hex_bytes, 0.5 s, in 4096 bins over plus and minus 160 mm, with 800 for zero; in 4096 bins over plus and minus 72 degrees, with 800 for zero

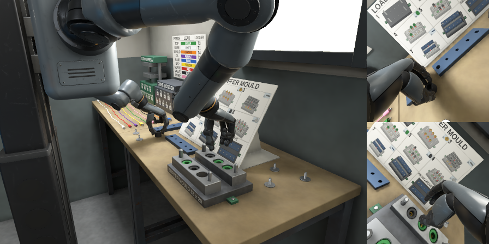R 101 311 743, 2 100 1, 76 -2 64, 40, tips 17 18 124, 26 75 125, 6 75 125, -13 40 64. L -121 379 1068, 3 100 1, -94 3 -34, 26, tips 17 -23 123, 25 -64 125, 6 -66 125, -13 -40 67. Base. Camera 409, -1 30 95, 100 3 0

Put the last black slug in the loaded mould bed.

30FAA88E77CB80888094F8008008008008008008008008008047FD817A9E57F658804804873EBB8057CA7FF7FF8337EF8008237F37FF7FF7C8800800800
